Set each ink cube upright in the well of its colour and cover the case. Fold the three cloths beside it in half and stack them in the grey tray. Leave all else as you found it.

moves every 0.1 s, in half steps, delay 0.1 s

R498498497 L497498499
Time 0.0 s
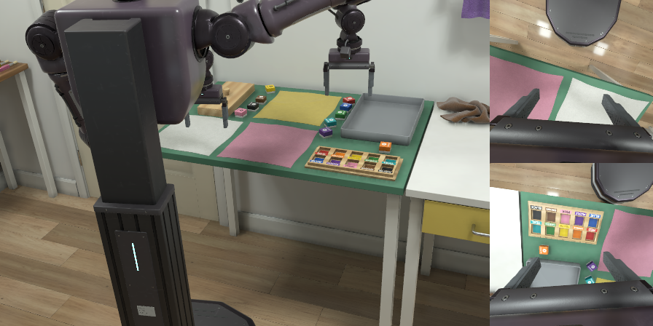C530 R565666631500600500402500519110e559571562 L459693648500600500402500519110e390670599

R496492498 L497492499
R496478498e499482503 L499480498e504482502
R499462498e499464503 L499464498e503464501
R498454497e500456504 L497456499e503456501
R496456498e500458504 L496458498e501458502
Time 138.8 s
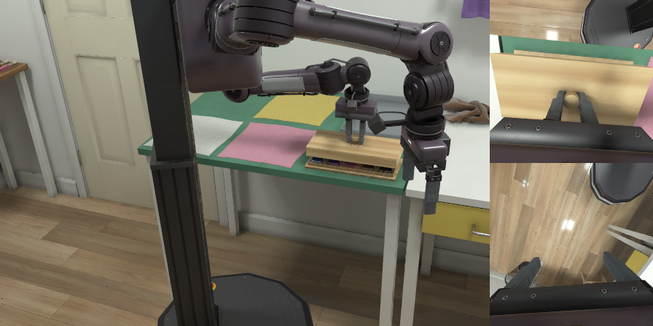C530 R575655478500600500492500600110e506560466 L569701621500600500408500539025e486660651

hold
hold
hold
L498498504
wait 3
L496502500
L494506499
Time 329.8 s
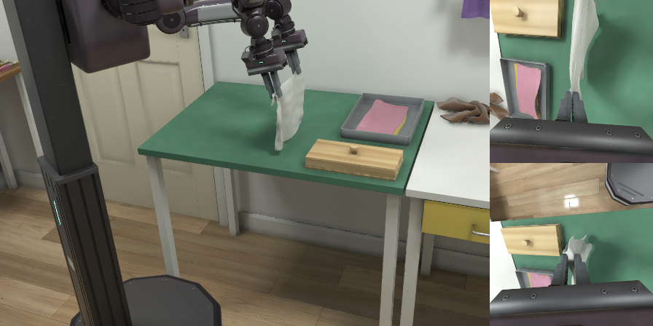C530 R514668638524597489411526538011e511565583 L532668684524597490411526538002e435611673

hold
hold
hold
hold
hold
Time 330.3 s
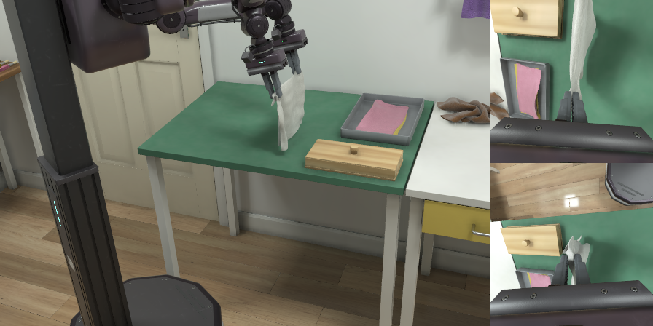C530 R514668638524597489411526538011e511565583 L532668684524597490411526538002e435611673

hold
hold
hold
hold
hold
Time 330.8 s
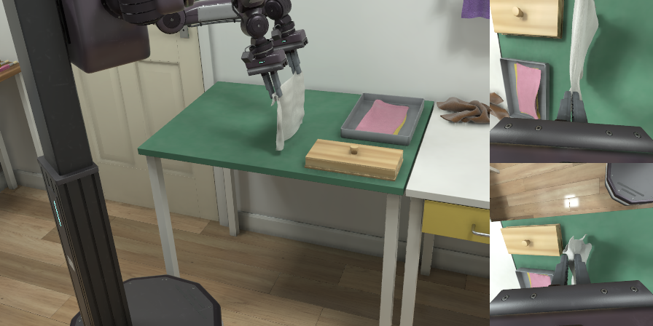C530 R514668638524597489411526538011e511565583 L532668684524597490411526538002e435611673

hold
hold
R496498498498500501500
R495498496495500503500 L497498499
R495498496492498503500
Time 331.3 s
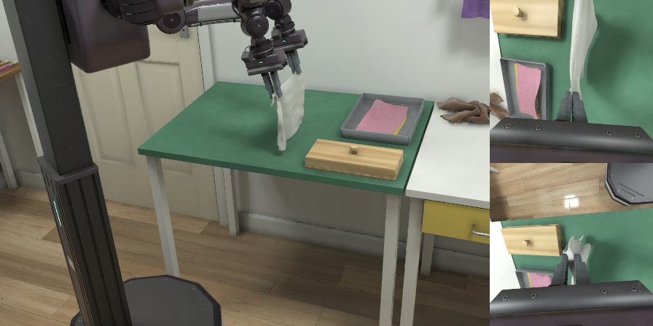C530 R514668638523597489411526538011e511565583 L532668684524597490411526538002e435611673

R495498496492498503500e491494522 L496496500498498501500
R495498496492500503500 L496496500
R496498498492500503500e489490524
R497500495493500504500e489488521 L497498499
R495498496493500504500e489492521
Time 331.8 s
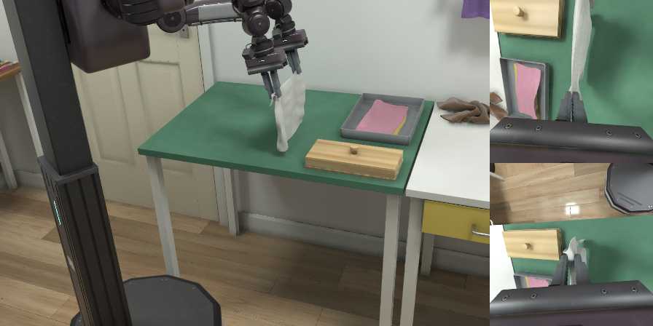C530 R513668637520596482410526535011e508562589 L533668684523597490411526537002e436610673

R495498496492500503500e490494518 L496498500
R497498495494500501500e488492522
Re492496514
hold
hold
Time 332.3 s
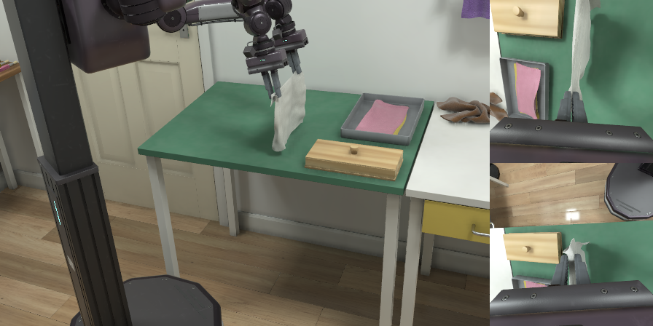C530 R513668637518596477409525534011e506560592 L533668684523597489411526537002e436610673

hold
hold
hold
hold
hold
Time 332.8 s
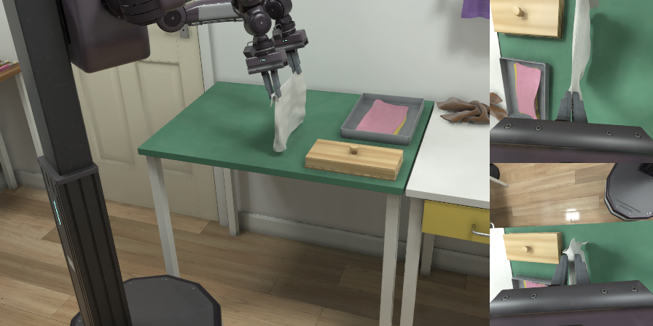C530 R513668637518596477409525534011e506560592 L533668684523597489411526537002e436610673

hold
R495506496497500502500 L497504502503500498500
R493512497494502501500 L498512504507500496500
R489518497492502503500 L494518506508500495500
R483520499492500503500 L486518509508500495500
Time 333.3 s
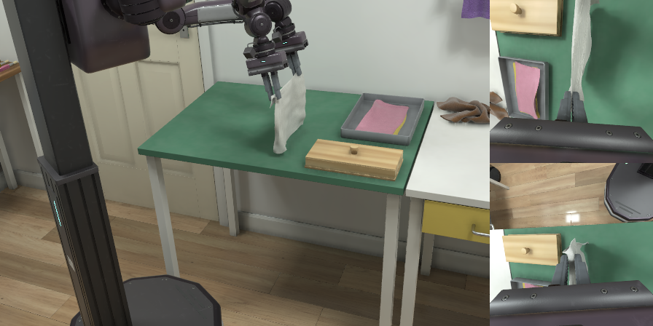C530 R513670637517595475409525534011e506562593 L533670684525597492411526539002e435611673

R478518502 L479516511
R472516504 L472514513
R468516506498500501500 L471514514
R469516507 L471514514
R469516507 L471514514
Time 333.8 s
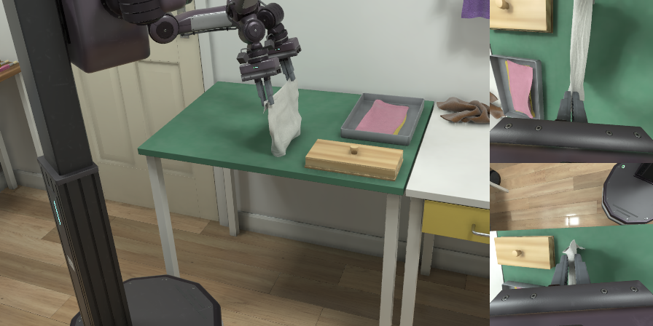C530 R506675639516595472409525533011e503567599 L526675687526596494412526539002e428619674

R469516507 L472516515
R471518506 L472516515
R470520505 L471518514
R470520505500500500500 L472518513
R473522505 L474520511
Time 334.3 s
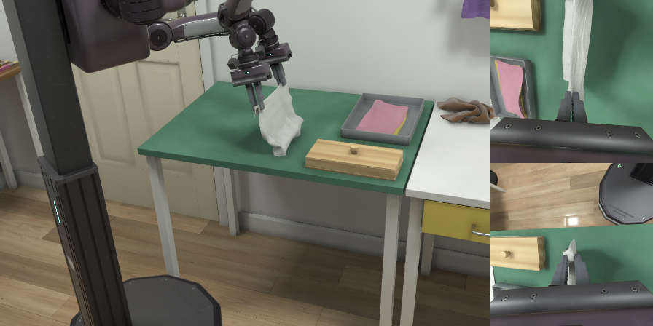C530 R499680643516595472409525533011e500571603 L519680690526596494412526539002e422624674

R474524504502500499500 L477520512
R474524504 L475522513
R474524504 L476522510
R474524504500500500500 L476522510
R474524504502500499500 L477522512
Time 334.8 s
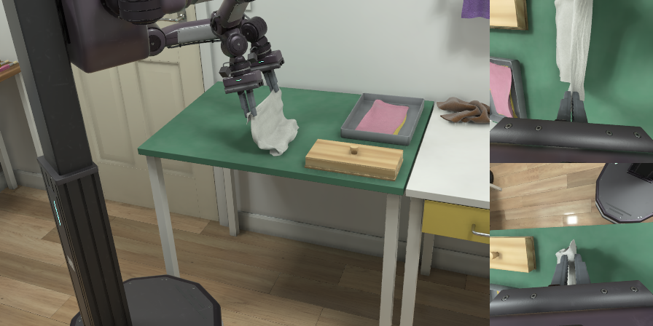C530 R493687645517595473409526533011e496576607 L513687693526596494412526539002e417628675

R474524504 L477522512500500500500
R474524504503500501500e485516514 L477520512
R474524504 L476522510500498500500
R474524504503500501500 L476522510501498502500
R475524506503502501500 L477522512
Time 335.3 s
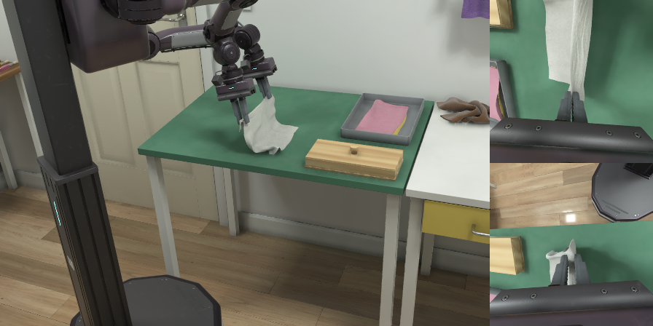C530 R487693648517595476409525534011e493581610 L507693695525597494412526539002e412631676

R475524506504502502500 L477522512502500503500
R473524505505500504500 L476522510503500505500
R473524505506500506500 L476522510503498505500
R474524504506502506500 L476522510501498506500
R474524507507502503500e496534493 L476522510501500506500
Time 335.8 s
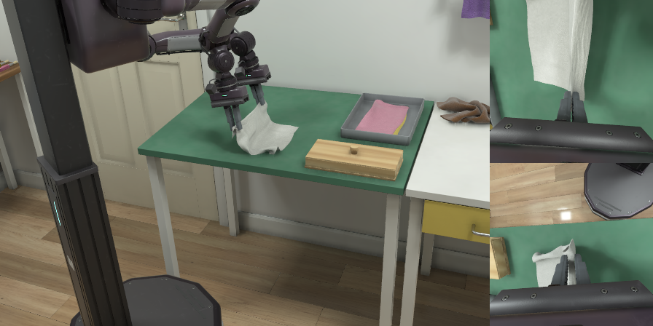C530 R481699651514597480409521536011e491585611 L501699698521598495410522539002e409632677

R474524507507500503500e496536493 L476522510503500505500
R474524504506500506500e496534490 L474524511503498505500e498494515
R474524504506500506500e496534490 L474522511501498506500e500492514
R475524506505502504500e491532494 L476522510501500506500
R475524506507502503500 L476522510503500505500
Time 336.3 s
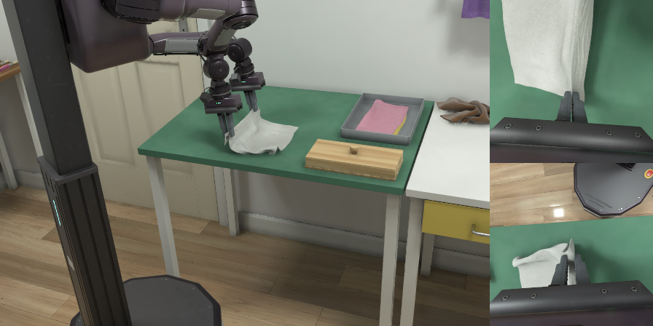C530 R474707654510598485409515538011e489595609 L494707701515599496409515539002e407632680

R474524507508500505500 L476522510503500505500
R473524505506500506500e492532491 L475522509503500508500
R474522507508500505500e494532487 L473520510503500508500
R474520507509500506500e496522490 L472518513504498510500
R472520508510500508500 L470518512504498510500
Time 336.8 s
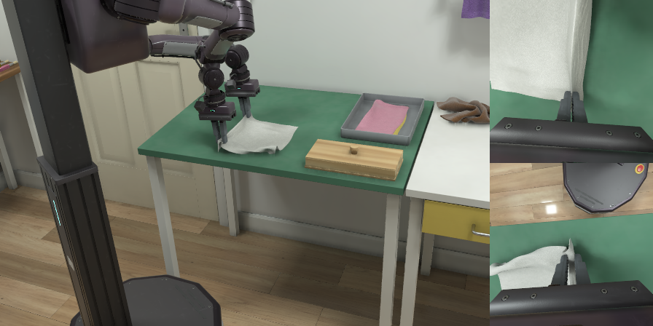C530 R468712657506599492408509539011e488600607 L488712703509600497409509539002e406632681

R470518509510502508500 L470516512504500510500
R474514507509502506500 L473514510504500510500
R480512506508500505500 L479510508503500508500
R488506500 L489506505503500505500
hold
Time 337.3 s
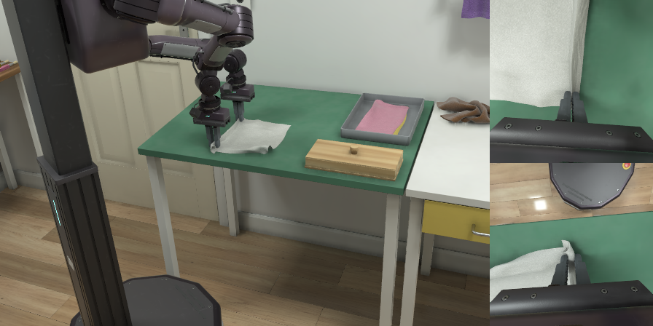C530 R462717659501600499408501539011e488604605 L482717706500600499408501539002e405632682

R498500497 L499498498
hold
hold
R495506496501500502500 L497504499
R495514496 L496512500
hold
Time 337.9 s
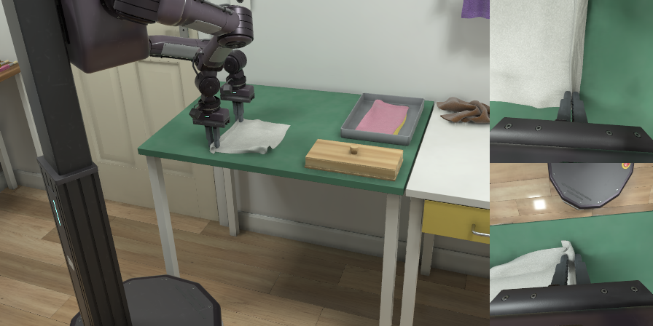C530 R462718660500600500408500539011e487605605 L482718706500600500408500540002e406632682

R498506497
hold
hold
R498506497501500502510 L497506499501498502514
R498506497501500502505
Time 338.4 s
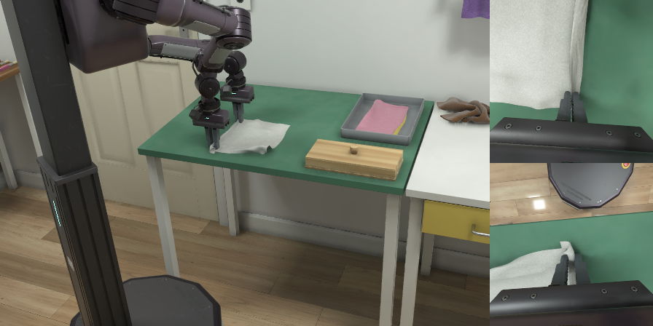C530 R462718660500600500408500539011e487605605 L482718706500600500408500539002e406631682

L497506499500500500500
R498506497500500500500
hold
hold
R500506496
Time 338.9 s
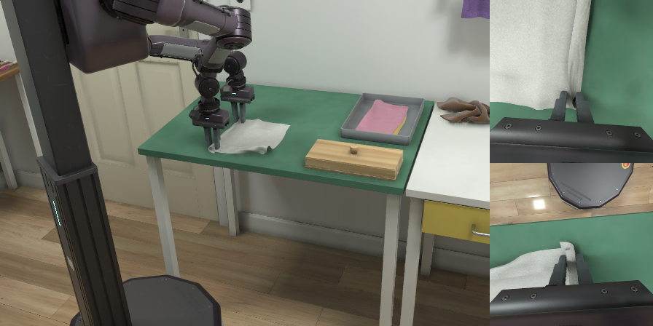C530 R461718660500600500408500539016e487605605 L482718706500600500408500539016e406631682

hold
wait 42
R498506497500500500506 L493506500500500500506
R496506498 L491506501
R493506500500500500512 L489506502501500502512
R490506499 L487506501
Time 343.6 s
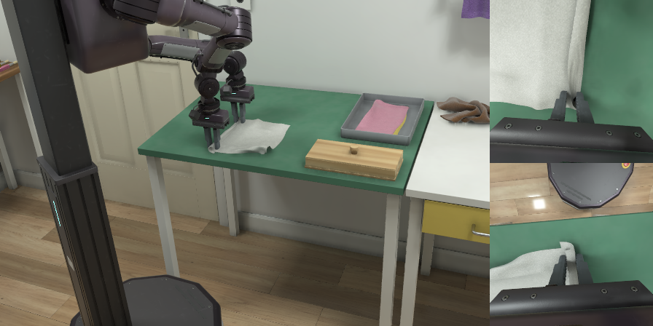C530 R461718660500600500408500539017e487605605 L482718706501600500408501539016e405632682

R496506498500500500506 L488502500500500500507
R494506499 L488504500
R496506498501500502506 L493504500501500502506
R494506499 L488502500
R494506499500500500506 L493504500498500501506
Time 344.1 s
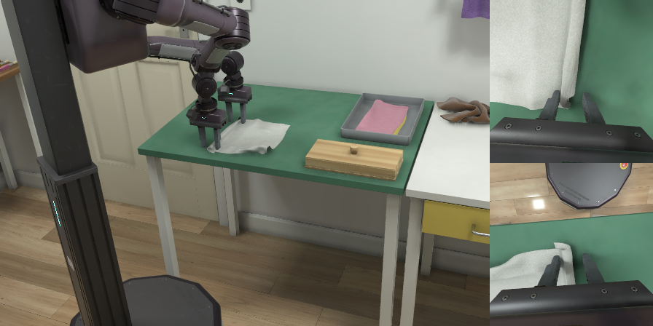C530 R459718661500600500408500539040e486605606 L479718707501600500408500539040e404632682

R493506500 L491504501
R494506499500502500506 L493502500500500500506
R493506500 L490502499
R494506499501500502506 L493504500501500502506
R493506500 L491502501
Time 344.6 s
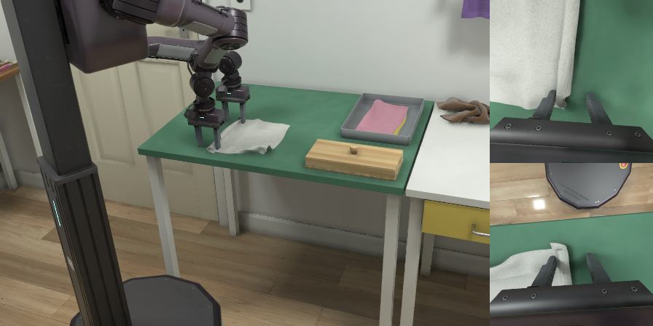C530 R458718661501600500408501539052e484606607 L478718708501600500408501539053e402633682

R494506499501500502506 L493502500501500502506
R493506500 L490502499
R494506499 L493504500
R493506500 L490502499
R491506501 L488502500
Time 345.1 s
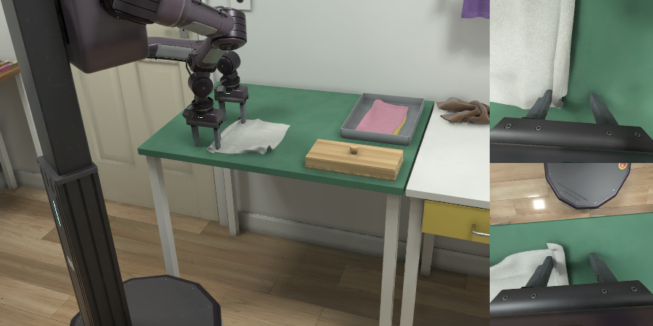C530 R456718662501600500408501539065e483606608 L477718709501600500408501540065e400633683

hold
hold
hold
R493496500 L493494500
R493486500 L493484500499498503500
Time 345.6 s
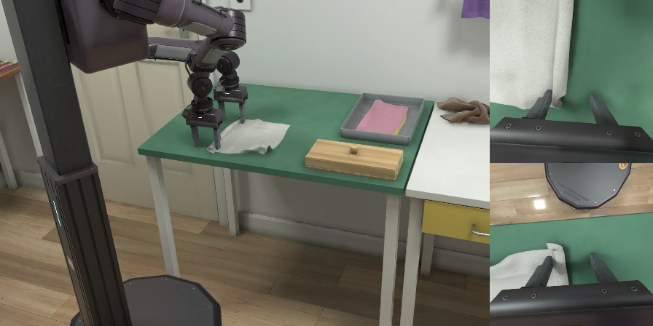C530 R456718662501600499408501539065e483606608 L476718709501600500408501540065e400634683

R497476499e513484499 L497472499
R501468497501502502500 L500464496
R504462495 L503462493
R508462495501500502500 L507462493
R519470493 L519468488
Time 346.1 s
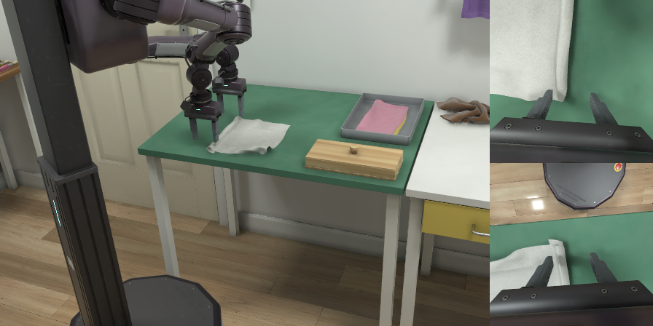C530 R456709662499600500408499539064e488601606 L476709709500600500408500539065e400634681

R530480491500500500496 L528478485499500503495
R539486490 L535484480
R542490488 L538486478500500500500
R542490488 L536488478
R540488489 L535488480
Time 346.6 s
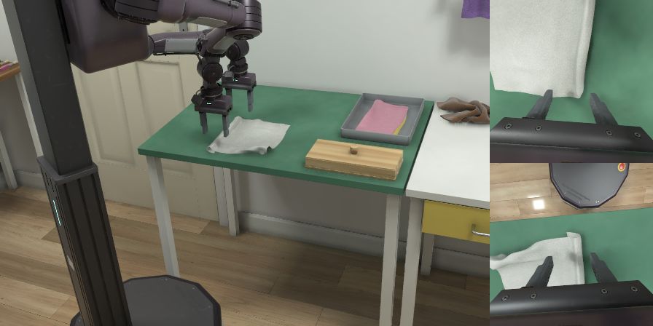C530 R467705660499600500408499539060e494598602 L485705704499600499408499539059e409631679

R536490489e516484488 L533488481
R529492489e512486493 L527490483
R515494493 L512494490
L501496494
hold
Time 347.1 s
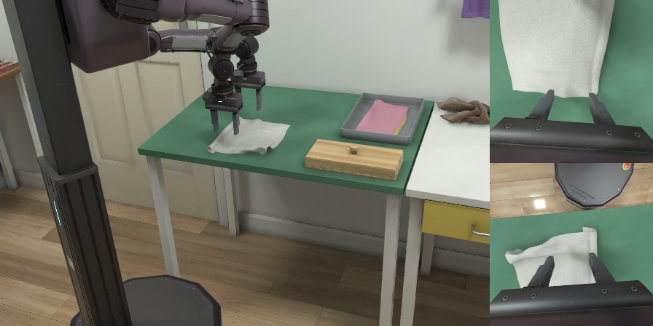C530 R473704658499600500408499539060e497595599 L491704701499600500408499539060e413629679

hold
R505508497 L502506496
R510516494500496500500 L507516493
R512518493500494500500 L509520492502498499500
R512520493502496499500 L511518491
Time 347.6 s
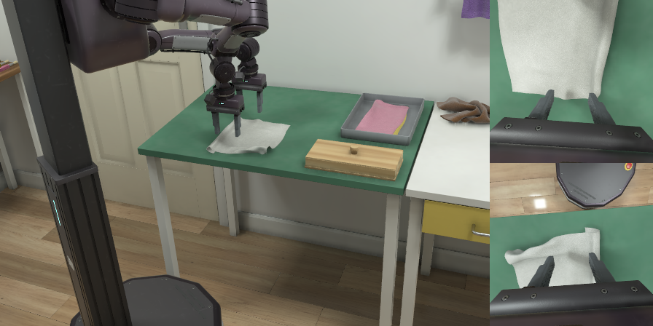C530 R474706658499600500407499538060e497596599 L493706701499600500408499538060e414628679

R512520493502496499500 L509520492501498497500
R512520493499494498500 L509520492
R513520494 L507520493
R508522495500496500500 L506520494500498500500
R504524495 L501522494
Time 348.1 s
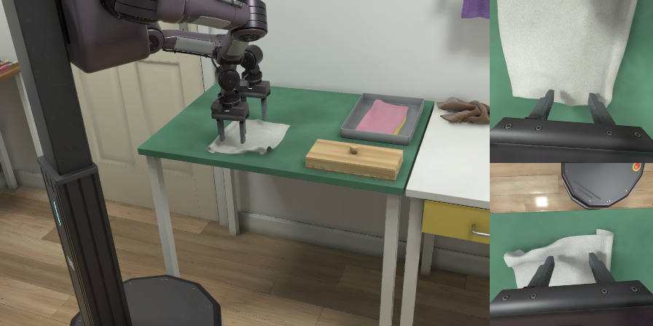C530 R478713656500600500406500533060e496599599 L496713699500600500407500537060e417626679

R501524497 L500522496
R499524498 L499522498
R499522498 L497522499
R499512498 L496512498
hold
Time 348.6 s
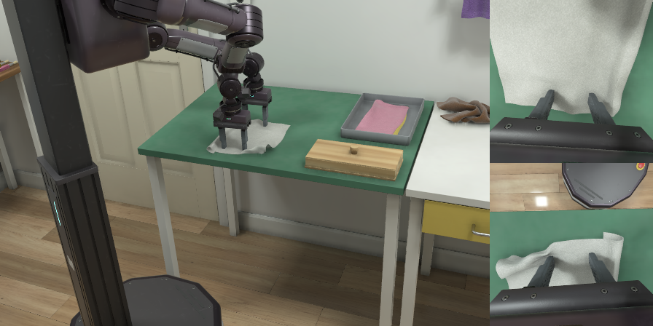C530 R478718656500600500406500533060e494602600 L496718699500600500407500536059e420624678

L496504498500500500500
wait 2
R499498498 L496498498
R499492498500500500504 L494492499500500500505
R499492498 L494492499
L493492497
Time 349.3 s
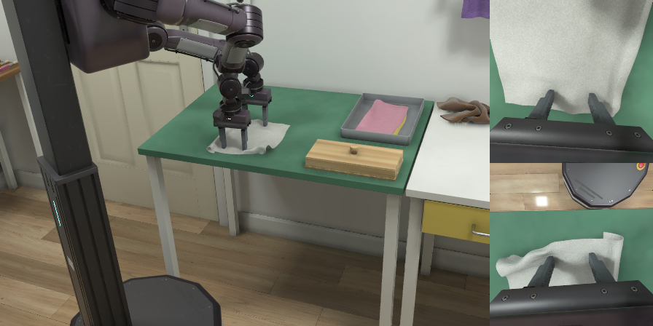C530 R478718656500600500406500533060e494602600 L496718699500600500407500536060e420625678

hold
L496496498
R499498498
hold
R499502498 L496502498
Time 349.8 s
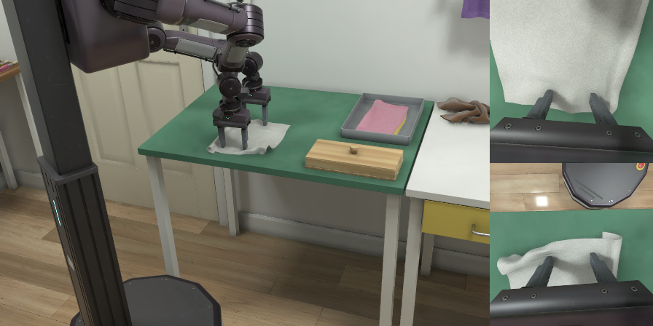C530 R478717656500600500406500533064e494602599 L496717699500600500407500536064e419625678

R499506498 L496504498
R498508497 L498504497
R498506497 L498504497
hold
hold
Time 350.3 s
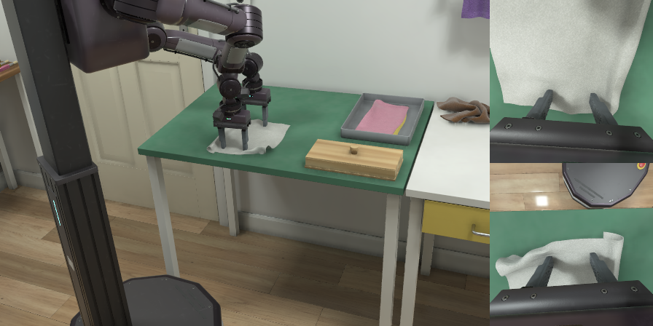C530 R478718656500600500406500533064e493603600 L495718699500600500407500536064e419625678

R498506497500500500496 L498504497500500500496
hold
hold
hold
hold
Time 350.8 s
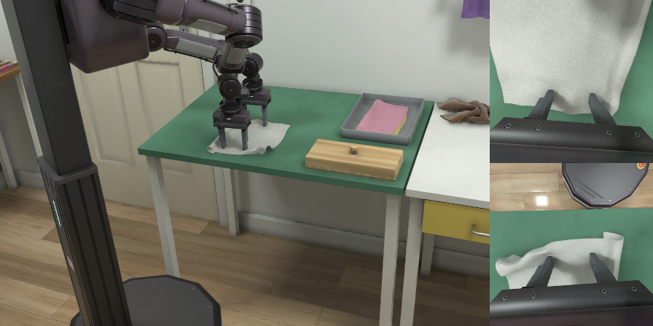C530 R478718656500600500406500533061e493603600 L496718699500600501407500536061e420625678

hold
R498506497500500500495 L496504498500500500495
hold
hold
hold
R498506497500500500495 L496504498500500500495
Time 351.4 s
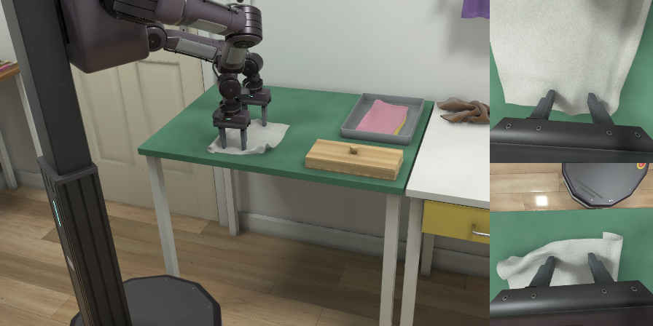C530 R478718656500600500406500533057e493603600 L496718699500600501407500537057e420625678

hold
hold
hold
R501506497500500500494 L496504498500500500495
hold
hold
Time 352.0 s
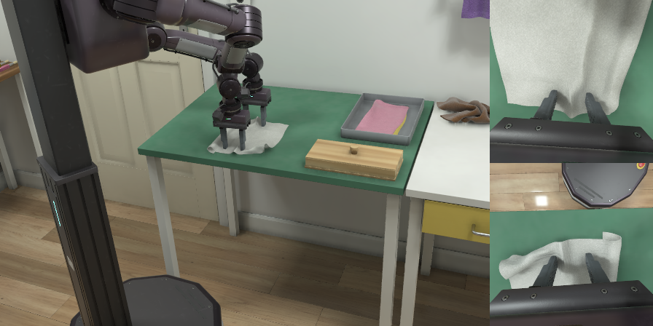C530 R478718656500600500406500533049e493603600 L496718699500600501407500537049e420625678

hold
R501506497500500500495 L494504499498500501495
hold
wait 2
R498506497500498500495 L496504498500500500495
Re497498507
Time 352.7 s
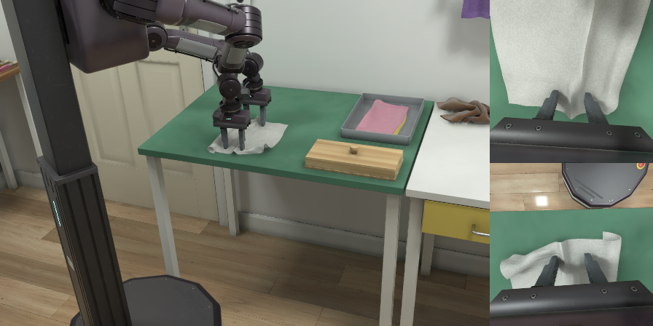C530 R478718656500600500406500533041e493603600 L496718699500600500407500537041e420624678

R500506496500500500500 Le507492503
hold
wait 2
L494504499500500500495
hold
hold
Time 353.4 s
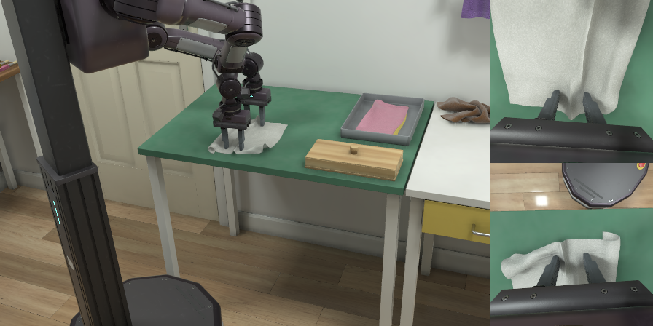C530 R478718656500600500406500533041e493602600 L496718699500600500407500537041e420624679

hold
hold
hold
L496504498500498500495
hold
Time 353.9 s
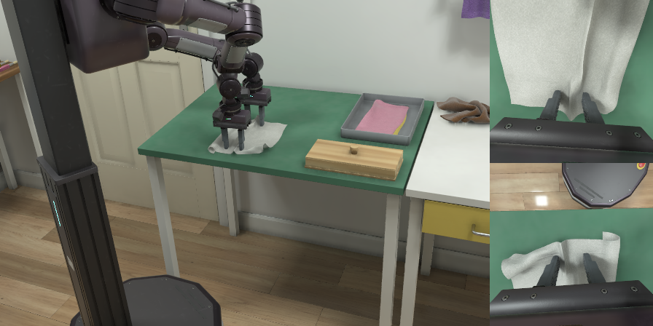C530 R478718656500600500406500533041e493602600 L496718699500600500407500537033e420624679

hold
hold
L496504498500500500495
hold
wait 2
L494504499500500500495
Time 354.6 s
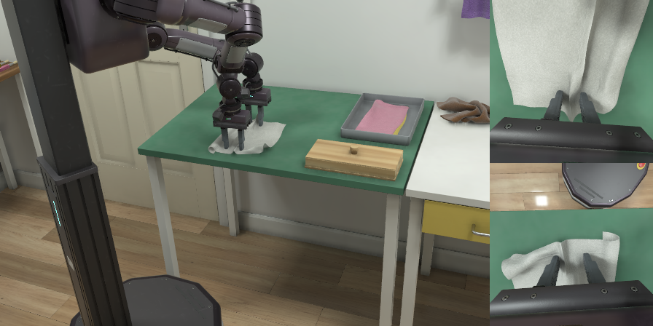C530 R478718656500600500406500533041e493602600 L496718699500600501407500536029e420624678

hold
hold
hold
L496504498500500500495
hold
hold
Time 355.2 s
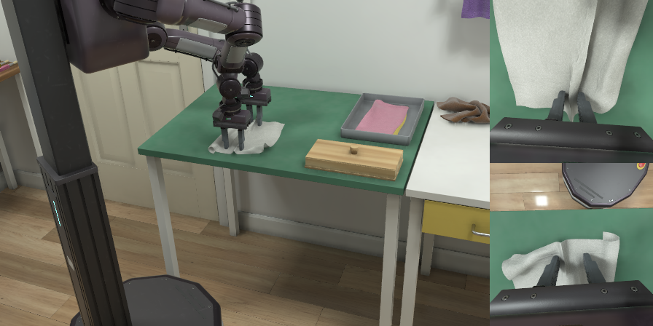C530 R478718656500600500406500533041e493602600 L496718699500600501407500537021e420624678

hold
L496504498498500501495
hold
hold
hold
L494504499500500500495
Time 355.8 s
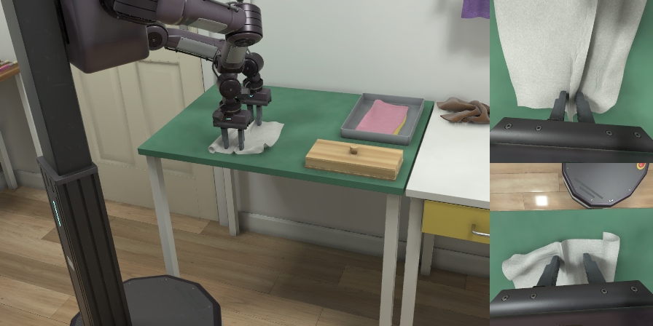C530 R478718656500600500406500533041e493602600 L496718699500600500407500537017e421624678

hold
hold
hold
L493504497500498500493
L493504497500498500493
L496504498500500500500
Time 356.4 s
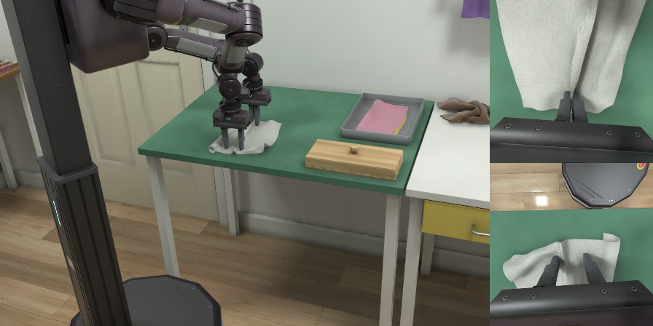C530 R478718656500600500406500533041e493602600 L496718699500600500407500536003e420624678

hold
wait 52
L496496498
L496486498
L497476499500500500495
L496472498
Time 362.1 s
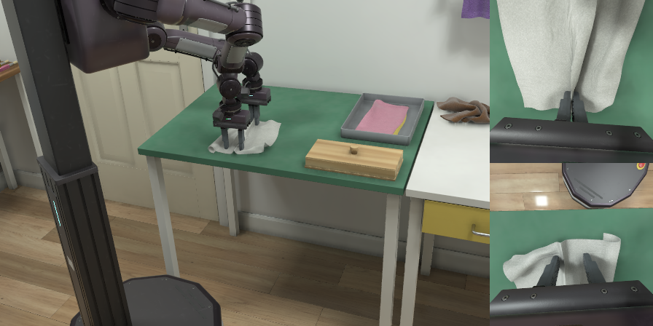C530 R478718656500600500406500533041e493602600 L496717699500600500407500536003e419625679

L496472498
L499472498
L499472498
L497476499498500501500
L497484499
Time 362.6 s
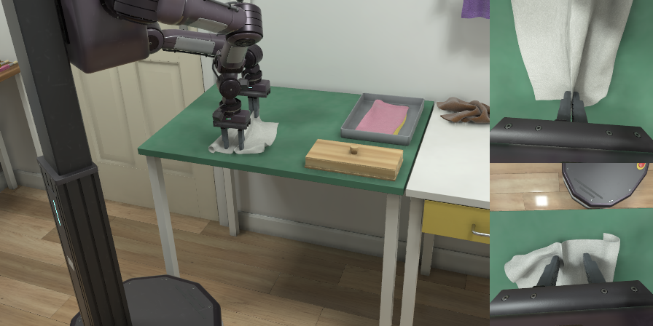C530 R478718656500600500406500533041e493602600 L496710699500600500407500536002e416627679

hold
hold
hold
L497490499
L497482499502500499500
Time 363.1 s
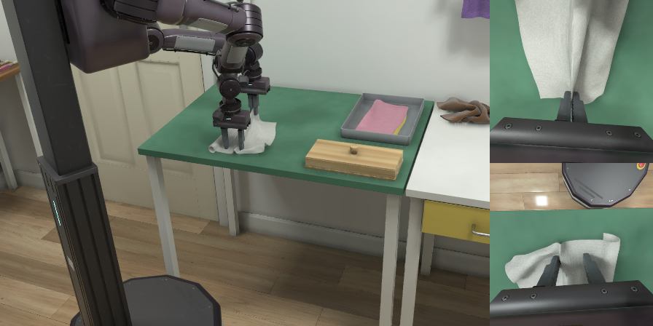C530 R478718656500600500406500533041e493602600 L495707699500600499407500537002e416627679

L496478500
L496476500
L496478500
R500506496 L498482501
hold
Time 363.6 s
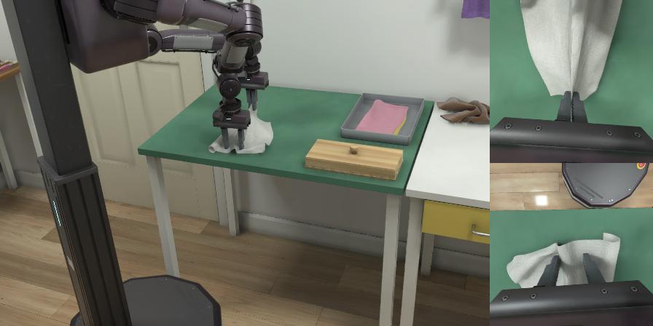C530 R478718657500600501406500533040e493602600 L494703699500600500407500537002e415628678

L499494503503500501500
L499494503
hold
hold
R499506494500500500497
hold
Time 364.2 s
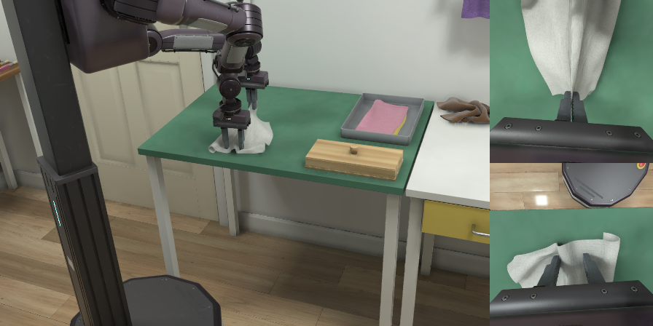C530 R478718657500600501405500533040e494602600 L494703699500600501407499537002e415629678

hold
hold
hold
hold
R499506494498500501496
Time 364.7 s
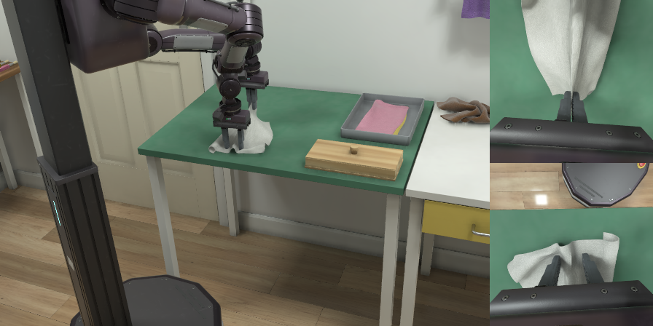C530 R478718657500600501405500533038e494602600 L494703699500600501407499537002e415629678

hold
R499506494498500501496
hold
hold
hold
R497506492500500500496
